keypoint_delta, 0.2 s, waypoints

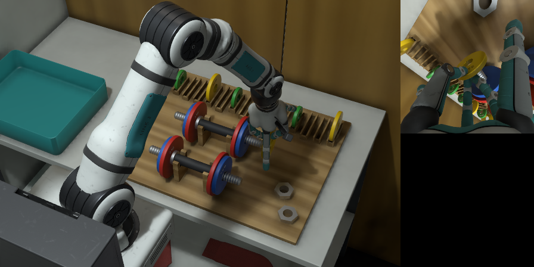R 148 1221 1142, 10 98 20, -89 0 45, 7, tips 0 -12 145, 100 -32 140, 6 10 146, -6 9 146, -100 -33 140. Base. Camera 1354, -2 73 69, 100 3 0

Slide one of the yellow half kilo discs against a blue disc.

R498506502504500494496500498t500525481i500500500m487479483r513478482l500500500 B500500500
